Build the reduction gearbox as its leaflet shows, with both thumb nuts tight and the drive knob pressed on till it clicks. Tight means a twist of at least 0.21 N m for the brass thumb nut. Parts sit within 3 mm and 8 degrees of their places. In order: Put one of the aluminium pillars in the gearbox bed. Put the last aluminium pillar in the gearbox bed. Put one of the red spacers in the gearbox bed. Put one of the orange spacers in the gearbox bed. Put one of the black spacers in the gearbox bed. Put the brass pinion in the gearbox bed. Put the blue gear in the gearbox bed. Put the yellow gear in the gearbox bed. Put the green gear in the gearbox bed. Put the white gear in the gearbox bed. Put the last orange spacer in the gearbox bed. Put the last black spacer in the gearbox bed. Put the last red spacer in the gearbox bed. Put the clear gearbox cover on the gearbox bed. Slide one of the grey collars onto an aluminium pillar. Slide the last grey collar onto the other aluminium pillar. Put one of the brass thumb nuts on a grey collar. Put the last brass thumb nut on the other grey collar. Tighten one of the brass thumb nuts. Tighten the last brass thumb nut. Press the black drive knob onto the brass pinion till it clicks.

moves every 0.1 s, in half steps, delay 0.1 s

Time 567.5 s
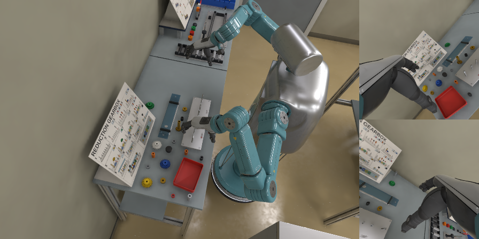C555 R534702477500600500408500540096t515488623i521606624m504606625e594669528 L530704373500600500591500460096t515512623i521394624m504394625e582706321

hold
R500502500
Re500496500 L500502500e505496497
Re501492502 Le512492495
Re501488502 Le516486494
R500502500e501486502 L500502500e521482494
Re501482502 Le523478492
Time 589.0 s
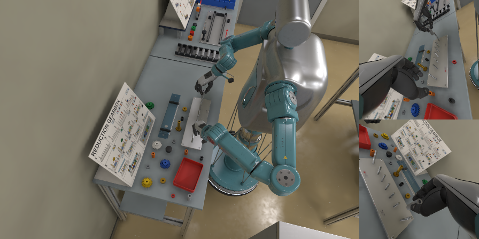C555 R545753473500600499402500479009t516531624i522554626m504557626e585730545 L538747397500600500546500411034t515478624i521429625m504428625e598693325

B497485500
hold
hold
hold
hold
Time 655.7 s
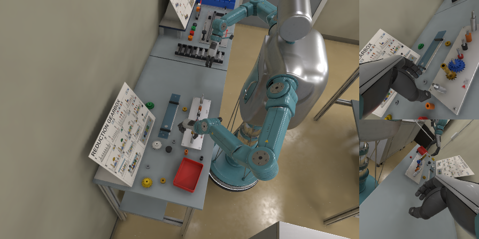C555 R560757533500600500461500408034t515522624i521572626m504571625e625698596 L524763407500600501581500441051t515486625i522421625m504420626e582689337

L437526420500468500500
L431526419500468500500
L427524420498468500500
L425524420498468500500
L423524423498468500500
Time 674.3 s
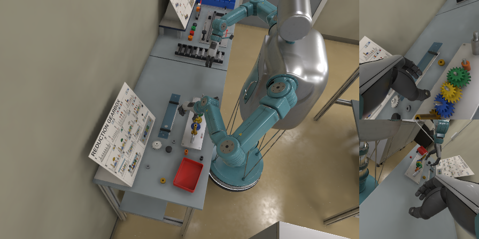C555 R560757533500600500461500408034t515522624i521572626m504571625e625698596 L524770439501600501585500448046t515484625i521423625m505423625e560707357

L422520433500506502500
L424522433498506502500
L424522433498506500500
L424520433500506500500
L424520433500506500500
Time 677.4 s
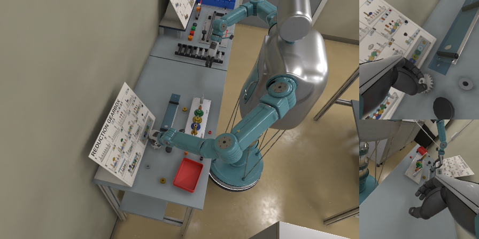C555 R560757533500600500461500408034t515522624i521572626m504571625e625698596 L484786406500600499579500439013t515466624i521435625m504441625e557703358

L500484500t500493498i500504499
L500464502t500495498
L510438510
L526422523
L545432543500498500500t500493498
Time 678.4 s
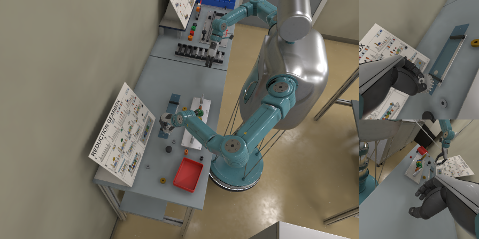C555 R560757533500600500461500408034t515522624i521572626m504571625e625698596 L501768422499600499581500441012t515465624i521436625m504441625e561698352

L576492575500496500500
L575492578500496500500
L575494578
L576494575500496500500
L576492575500496500500
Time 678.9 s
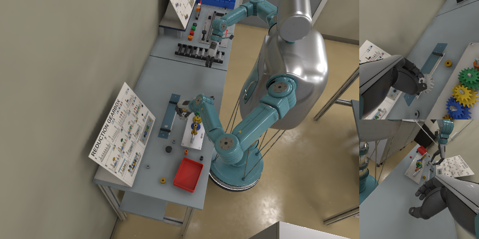C555 R560757533500600500461500408034t515522624i521572626m504571625e625698596 L521765442499600499583500444011t515465624i521436625m504441625e557704358

L574492576500496500500e470536566
L574494574500496498500
L569496569
L550508548
L526520525500500500500
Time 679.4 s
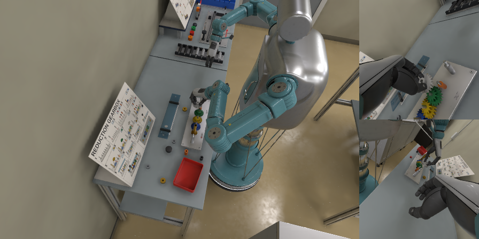C555 R560757533500600500461500408034t515522624i521572626m504571625e625698596 L541764462500600499585500447011t515465624i521436625m504441625e550714376

L510518508
Lt500495498i500504498m500503499
hold
Li500504499
Lm500502499
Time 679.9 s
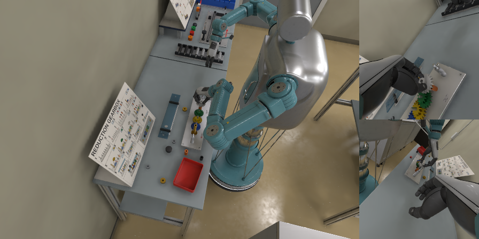C555 R560757533500600500461500408034t515522624i521572626m504571625e625698596 L544767465499600499585500447012t515465624i521436625m504441625e550718380

L499502496503498497500
L499504496505496497500
L501506496
L500506498
L500506500
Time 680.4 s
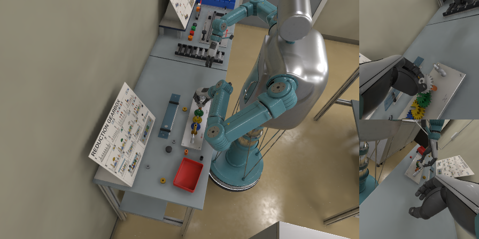C555 R560757533500600500461500408034t515522624i521572626m504571625e625698596 L544767464501600502586500449012t515465624i521436625m504441625e551718378

L500508500
L502508500
L500508500
hold
hold
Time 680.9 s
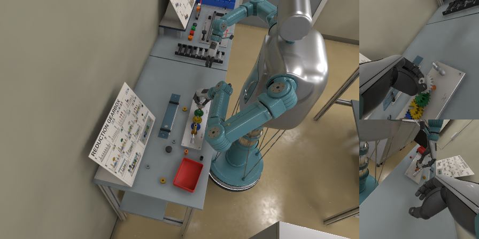C555 R560757533500600500461500408034t515522624i521572626m504571625e625698596 L544769464501600502586500449012t515465624i521436625m504441625e552719378

hold
L502508500
L502516500
L502520500500502500500
L502518502
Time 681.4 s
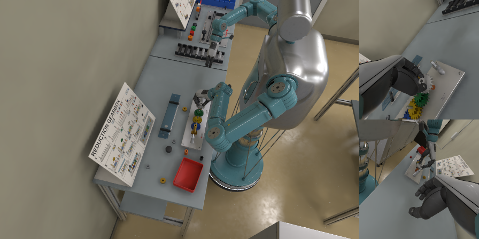C555 R560757533500600500461500408034t515522624i521572626m504571625e625698596 L544771464501600502586500449012t515465624i521436625m504441625e553720378

L502512500
hold
hold
hold
L500500500t500497500i500502500m500501500
L500500500500502500500t500501500i500501500m500501500e496494499
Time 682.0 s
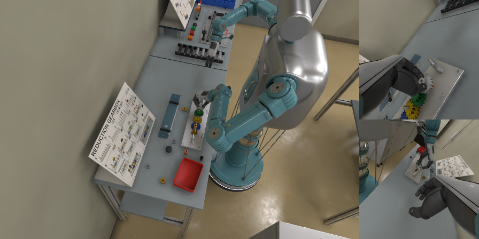C555 R560757533500600500461500408034t515522624i521572626m504571625e625698596 L545774464501600502585500448012t515465624i521436625m504441625e553721378

Li500499500m500499500e494494499
Lt500502500i500498500m500498500
Lt500502500i500497500m500497500
L500498500t500503500i500497500m500497500
L500496500t500510500i500491500m500490500
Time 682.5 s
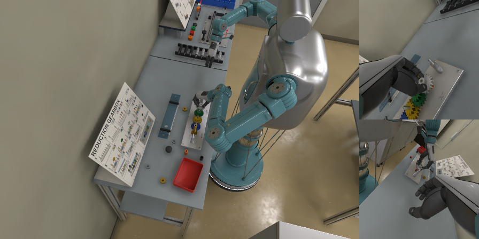C555 R560757533500600500461500408034t515522624i521572626m504571625e625698596 L545774464501600502585500447016t515467624i521434626m504439625e553720378

L498492500i500493500
L498480498t500508500i500496500
L494468493i500501500
L476470466500502500500
L454482439i500502500
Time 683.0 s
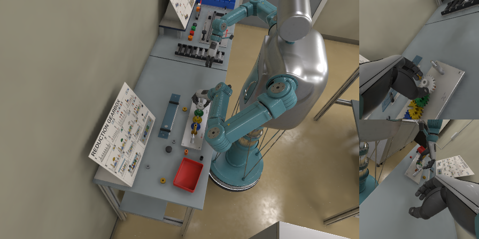C555 R560757533500600500461500408034t515522624i521572626m504571625e625698596 L544769464501600502585500447034t515477624i521427626m504429625e552718377

L439496421500504500500e523446419
L436506416500504500500
L436510414500504500500
L436512414500504500500
L435512412500504500500
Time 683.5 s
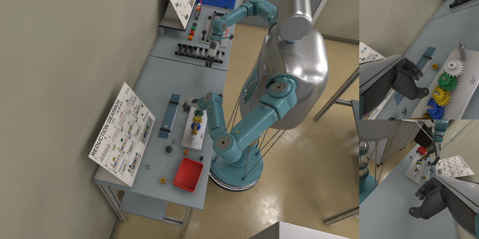C555 R560757533500600500461500408034t515522624i521572626m504571625e625698596 L529768444501600501583500445034t515478624i521429626m504429625e558706358

L439512411500504500500
L454512406498504502500
L471512400498504502500
L497512396500504500500
L518512396500504500500
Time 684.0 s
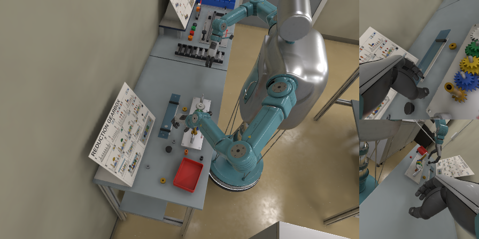C555 R560757533500600500461500408034t515522624i521572626m504571625e625698596 L516772420500600501581500441034t515478624i521429626m504429625e568697346

L533512400498504500500
L537512410498504500500
L527520439
L515528468
L506520488
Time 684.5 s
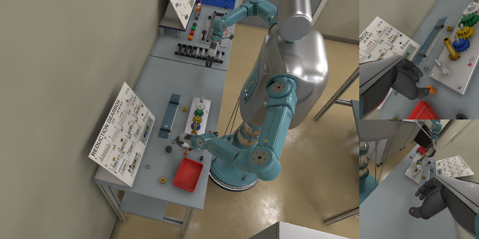C555 R560757533499600500461500408034t515522624i521572626m504571625e625698596 L523775396500600500579501439034t515478624i521429626m504429625e583688336

L502508498
hold
hold
L498514502t500498500i500504500m500503500
L498526502t500496500i500506500m500505500
